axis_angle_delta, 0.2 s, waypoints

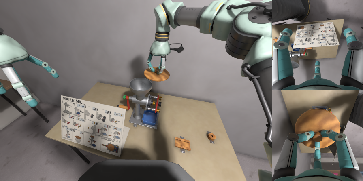R 596 -104 1203, 0 -1 -100, -71 71 0, 21, tips 0 -19 145, 16 9 145, -16 9 145. L 357 338 1269, 0 0 -100, -18 98 0, 142, tips 0 82 146, 70 -41 147, -71 -41 146. Base. Camera 111 3 1469, 76 1 -65, 1 -100 0

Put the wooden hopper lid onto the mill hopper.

right position: -0.1 6.0 -2.0; rotation: 0.53 -0.40 0.74 0.8; gripper: 0.6; thumb: 0.0 1.8 -1.0; index: -2.3 -1.3 -1.5; middle: 2.4 -1.2 -1.5
left position: -0.1 -0.1 0.0; gripper: 14.1; thumb: 0.0 0.1 0.0; index: 0.0 0.0 0.0; middle: 0.0 0.0 0.0
base: 0.0 0.0 0.0
